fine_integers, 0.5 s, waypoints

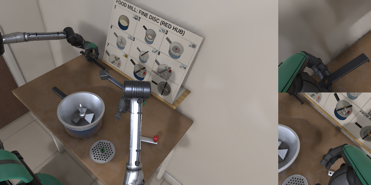R 468 -188 219, -33 15 -93, 91 33 -26, 40, tips 15 19 124, 24 74 125, 7 74 126, -10 40 66, -22 39 60. L 719 290 51, 0 0 -100, -100 1 0, 20, tips 16 -29 124, 24 -64 125, 6 -64 125, -10 -40 60, -21 -39 55. Base. Camera 152 -478 804, 55 39 -74, 65 -75 10
46794,-18772,21916,-16288,-22521,1001,3990,1465,1936,12443,2411,7411,12542,655,7442,12551,-976,4020,6605,-2164,3938,5964,71872,28955,5091,-22147,22281,23,1968,1552,-2925,12369,2379,-6376,12500,597,-6410,12456,-957,-4002,6012,-2066,-3946,5483,0,0,0

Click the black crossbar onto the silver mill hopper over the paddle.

46802,-18778,21921,-16279,-22508,1025,3975,1484,2003,12456,2408,7356,12540,653,7397,12547,-983,4045,6543,-2152,3982,5930,71954,28982,7564,-22148,22297,29,507,1708,-4381,11918,2260,-5663,12305,633,-5689,12195,-957,-4102,5712,-2105,-4065,5147,-6,13,-1
